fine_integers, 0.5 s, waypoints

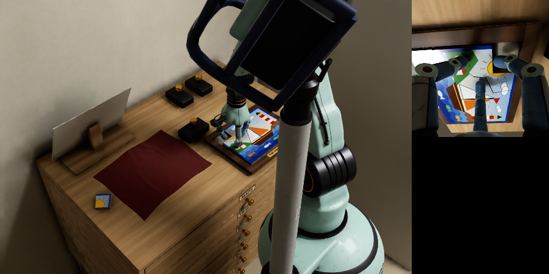R 361 -108 38, -1 0 -100, 82 -57 -1, 46, tips 0 -31 147, 27 16 147, -27 16 146. Base. Camera -316 697 1027, 52 -51 -69, -70 -71 0
36139,-10781,3760,-27746,-14565,85,4624,0,-3089,14691,2746,1553,14683,-2669,1562,14619,0,0,0

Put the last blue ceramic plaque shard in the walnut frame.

36426,-9765,4732,-27899,-14256,86,6188,0,-3890,14692,3346,1952,14683,-3348,1890,14638,-1,-19,0
